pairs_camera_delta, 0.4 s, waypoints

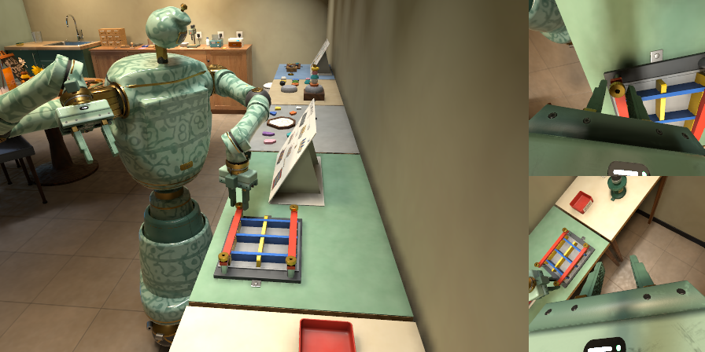R -369 -50 820, 44 89 -10, -75 31 -58, 46. L -78 88 1133, 1 89 45, 86 22 -46, 35. Base. Camera 652, -2 -89 -45

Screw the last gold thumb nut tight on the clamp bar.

R: position x=+0 y=+0 z=+0 | L: position x=+0 y=+0 z=+0 rotation rx=+0.1 ry=+7.5 rz=+3.7 grip=-35 | base forward=+0 left=+0 turn_left=+0.0
